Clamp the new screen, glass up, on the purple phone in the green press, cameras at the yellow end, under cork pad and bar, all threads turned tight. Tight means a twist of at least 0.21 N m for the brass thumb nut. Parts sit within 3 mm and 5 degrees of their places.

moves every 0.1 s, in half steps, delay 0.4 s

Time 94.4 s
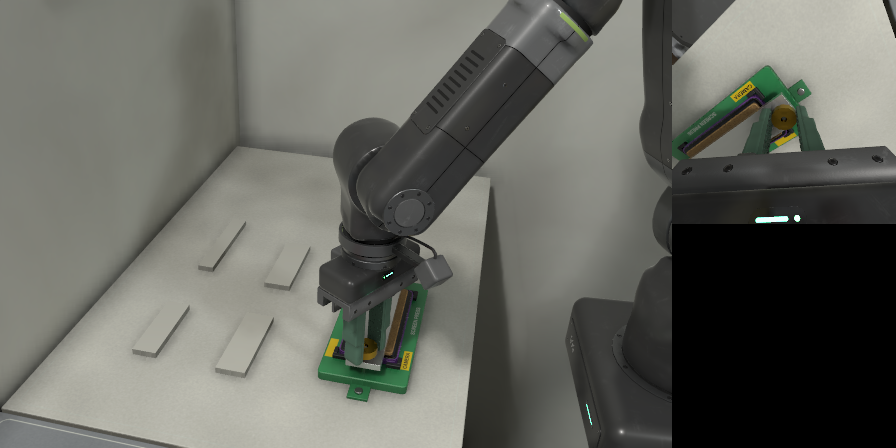C530 R510632408500600500422500438027e559495403

R503496501500620500500
R503496501500620500500
R503496501500612500510
R503496501500576500508
R503496501500536500500
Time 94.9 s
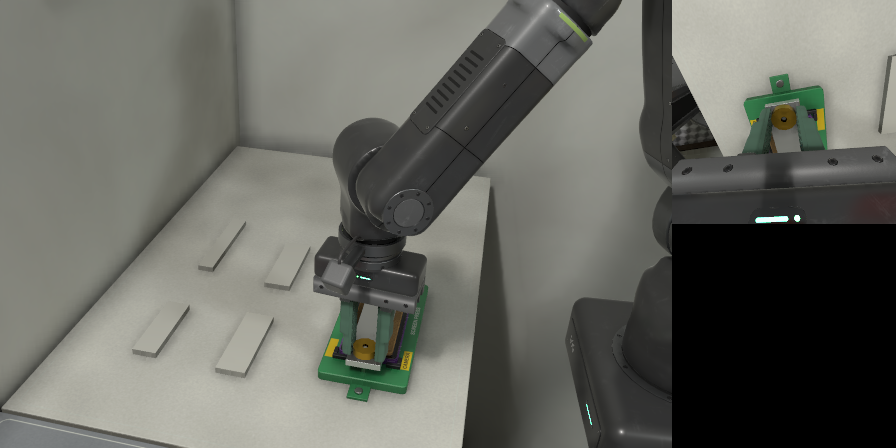C530 R510632408500600500410500543027e559495403

hold
R502500499500502500500
hold
hold
hold
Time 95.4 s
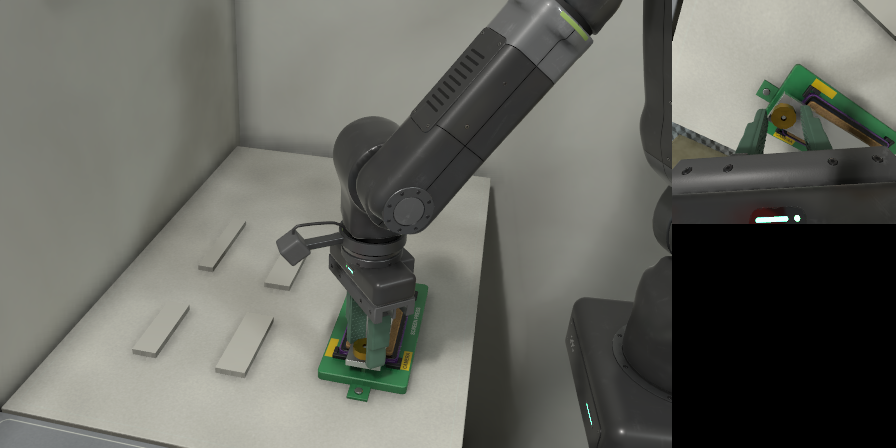C530 R510632409500600500459500591035e559495403

hold
R501498502500452500500
R501498502500406500500
R502498499500388500500
R502500499500388500500
R502500499500386500500
R501500502500386500500
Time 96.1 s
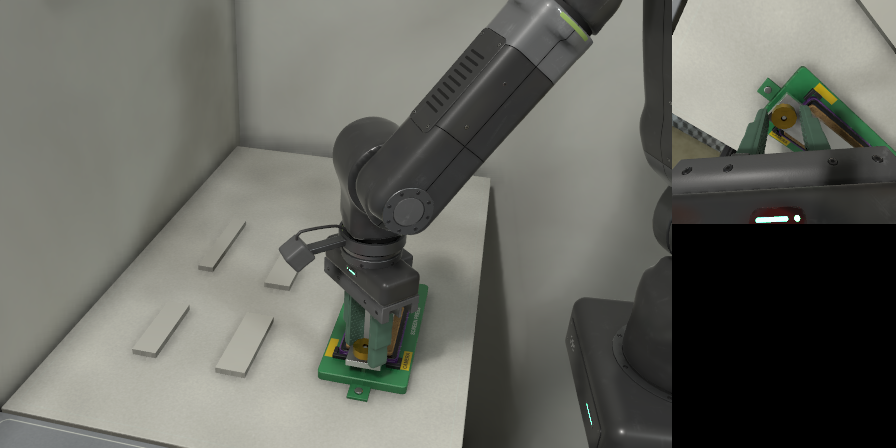C530 R510632409500600500439500579035e559495403

R501498502498386501500
R503498501498388501500
R502498499500388500500
R502500499500386500500
R500500500500386500500
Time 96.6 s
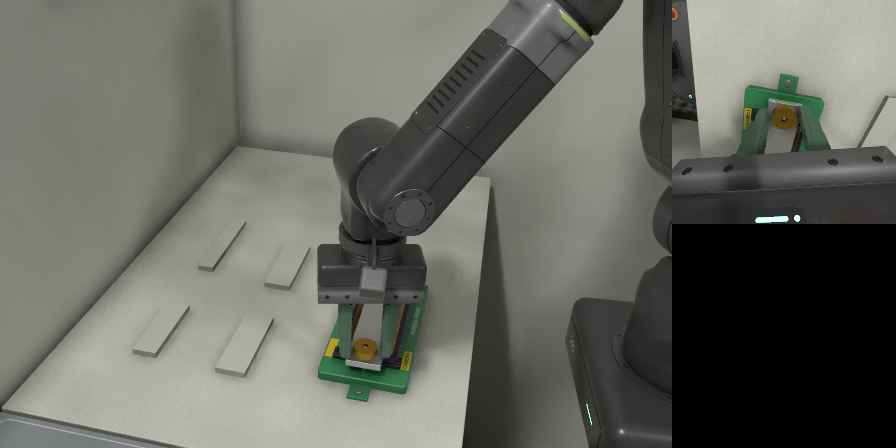C530 R510632408500600500401500485035e559495403

R501498502500386500500
R503498501500386500500
R503500501500388500500
R502500499500388500500
R500500500500386500500
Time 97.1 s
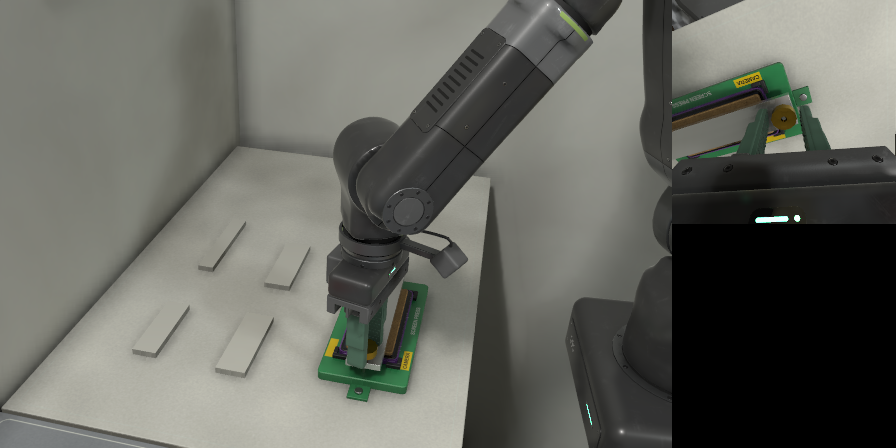C530 R510632408500600500464500407035e559495403

R500500500500386500500
R503500501500388500500
R503498501500388500500
R503498501500386500500
R502498499500386500500
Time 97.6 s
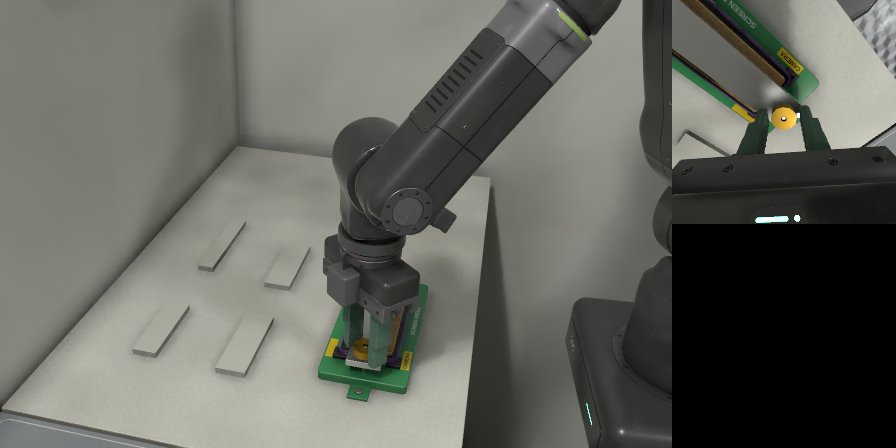C530 R510632408500600500564500423035e559495403

R502500499500386500500
R501500502500386500500
R501500502500394500475
R502498499498428501500
R502498499498474501500
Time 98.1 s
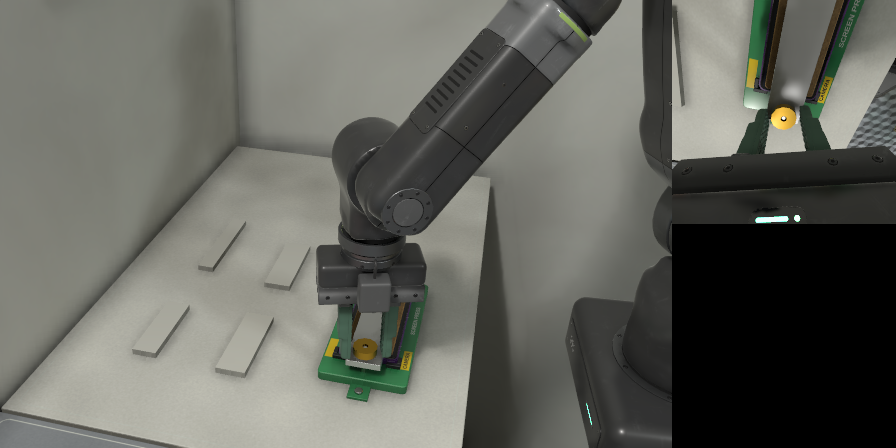C530 R510632408501600500598499518035e559495403

R503498501500538500500
R503500501500592500500
R503500501500616500500
R503500501500620500500
R503500501500618500500
